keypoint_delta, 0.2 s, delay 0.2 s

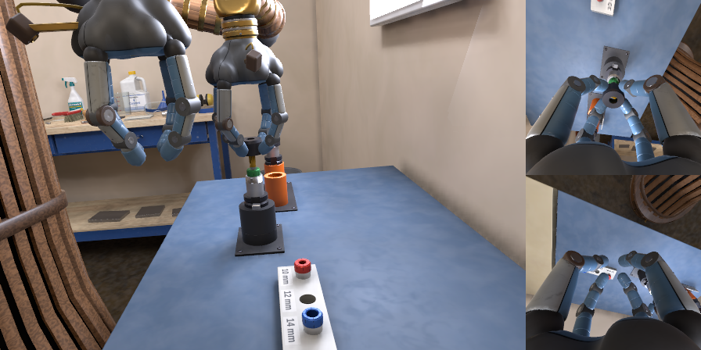R -148 87 467, 0 100 0, 42 0 91, 32, tips 0 -26 179, 26 0 179, 0 26 179, -26 0 178. L -33 139 680, 0 100 0, -56 0 -83, 35, tips 0 27 178, 27 0 179, 0 -27 178, -28 1 178. Camera 330, -2 28 96, 100 9 0

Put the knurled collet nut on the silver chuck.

R500500500498500496502500504i500500500m500500500r500500500 L499529499509499512493499488t500481490i472501484m501528484r528500484
